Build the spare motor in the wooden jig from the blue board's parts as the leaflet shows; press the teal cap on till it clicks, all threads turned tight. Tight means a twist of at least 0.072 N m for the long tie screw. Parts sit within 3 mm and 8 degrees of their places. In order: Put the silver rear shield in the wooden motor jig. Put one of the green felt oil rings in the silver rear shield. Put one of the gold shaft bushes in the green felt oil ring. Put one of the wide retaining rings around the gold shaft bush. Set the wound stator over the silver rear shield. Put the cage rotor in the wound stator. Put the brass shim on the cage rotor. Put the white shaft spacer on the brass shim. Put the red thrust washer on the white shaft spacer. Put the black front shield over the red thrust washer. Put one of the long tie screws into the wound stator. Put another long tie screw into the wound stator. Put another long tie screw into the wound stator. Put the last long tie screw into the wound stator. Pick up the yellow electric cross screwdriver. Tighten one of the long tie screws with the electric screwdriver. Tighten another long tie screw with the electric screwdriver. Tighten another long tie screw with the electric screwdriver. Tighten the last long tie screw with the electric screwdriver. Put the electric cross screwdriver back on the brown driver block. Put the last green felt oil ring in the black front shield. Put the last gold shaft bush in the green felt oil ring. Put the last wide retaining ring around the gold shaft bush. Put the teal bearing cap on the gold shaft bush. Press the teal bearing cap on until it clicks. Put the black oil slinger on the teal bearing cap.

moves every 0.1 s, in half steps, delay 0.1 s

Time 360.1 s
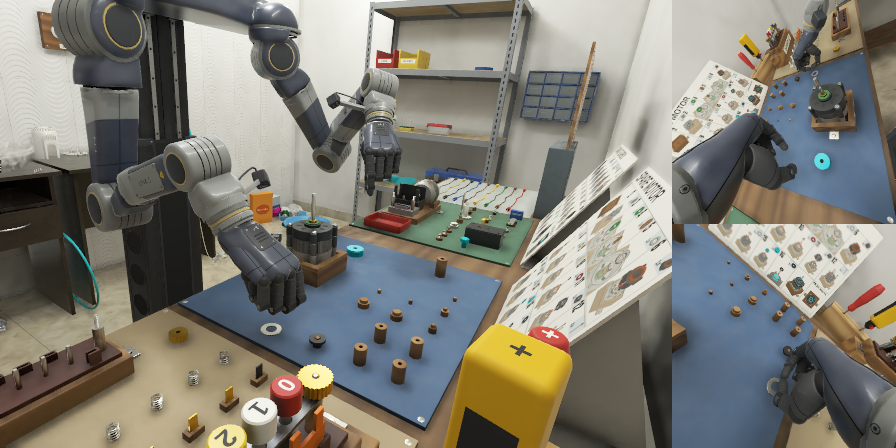C519 R479576371502600503590500456000t518536606i519552608m506544574r490540566l479539560e397555422 L516545450499600500495500600012t515472624i515434625m507457574r490460566l479461559e494539532

Rt500504500
Rt500505500
R497494499t500494500i499510500
R497486499t499486500i498518500
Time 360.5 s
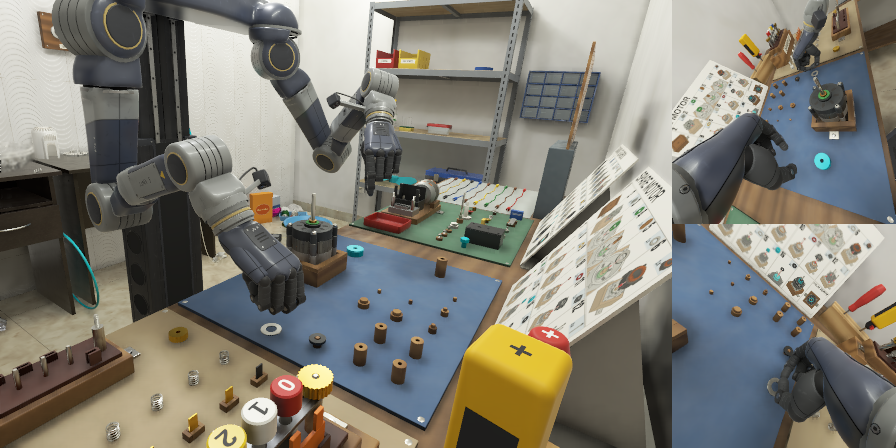C519 R479576371502600503590500456000t518540607i519552608m506544574r490540566l479539560e397555422 L517545450499600500495500600012t515472624i515434625m507457574r490460566l479461559e494539532

R498476501t499482499i498521500
R498470504t499486500i498514500
R497472502t499492500
R498480501
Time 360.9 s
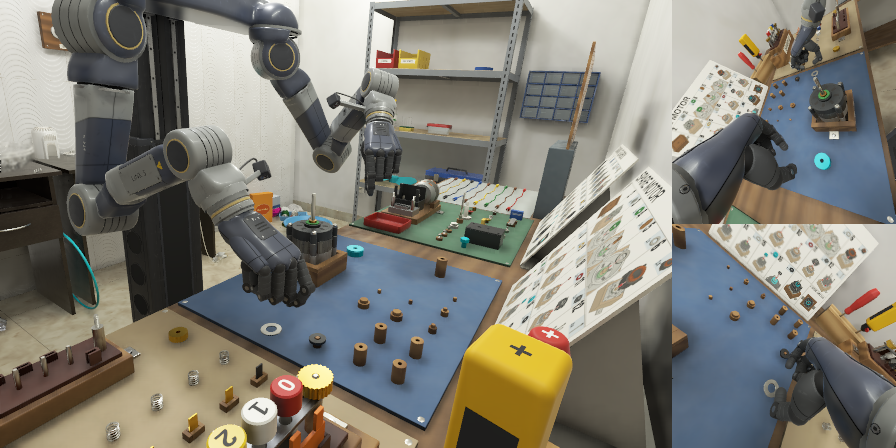C519 R479571371502600503590500456021t517522606i517573608m506544574r490540566l479539560e394554413 L517545450499600500495500600012t515472624i515434625m507457574r490460566l479461559e494539532

R498486501
hold
hold
hold
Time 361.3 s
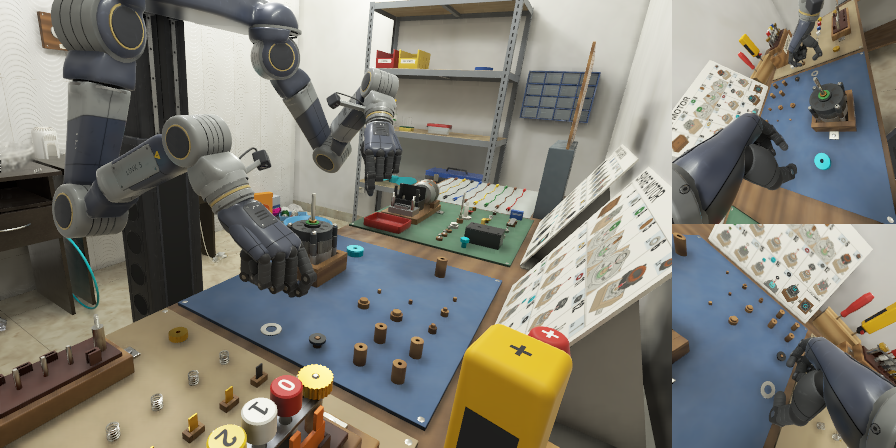C519 R479568371502600503590500456025t516519607i516575608m506544574r490540566l479539560e392554408 L517545450499600500495500600012t515472624i515434625m507457574r490460566l479461559e494539532

hold
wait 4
R498512497500504500500
R497524492500506500500
R496534491500510500500
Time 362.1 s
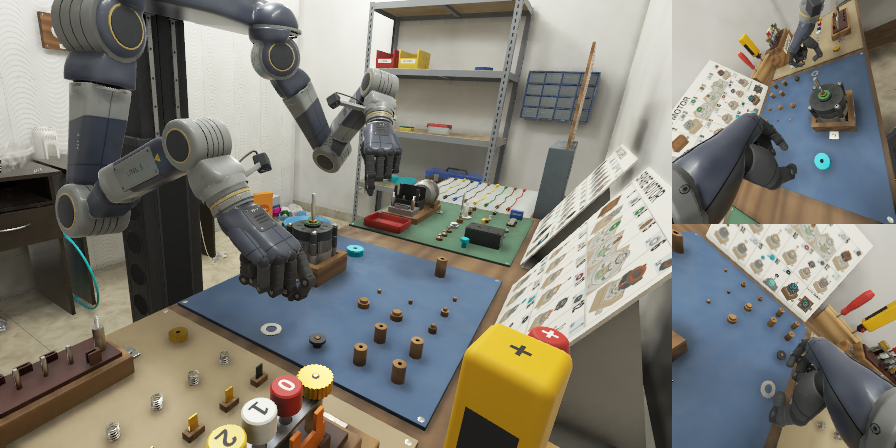C519 R479570371502600503589500454025t516519607i516575608m506544574r490540566l479539560e393554409 L516545450499600500495500600012t515472624i515434625m507457574r490460566l479461559e494539532

R494538492500512500500
R497530495500508500500
R497520499500506500500
R497510499e518498534
